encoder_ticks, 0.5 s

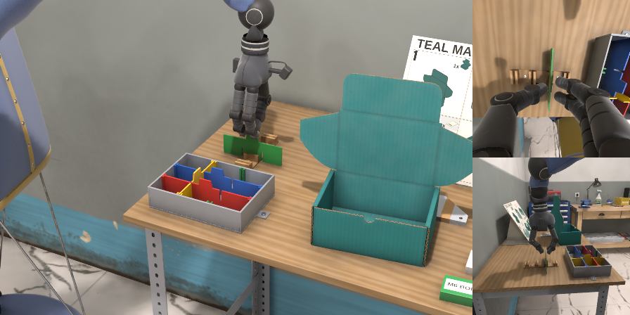R joints 134 -6 -123 96 -53 41 -70, 674 196 88, -2 -8 -100, -16 -98 8, 12, tips 0 -18 176, 15 17 178, -15 17 178. Torso joints 448. Camera 1142 -1302 924, -28 82 -50, 95 31 -2
3569,1981,653,3139,1439,2517,1248,12,0,-18,176,15,17,178,-15,17,178,448

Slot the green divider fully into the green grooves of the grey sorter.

3556,1973,646,3140,1440,2504,1252,12,0,-18,176,15,17,178,-15,17,178,448
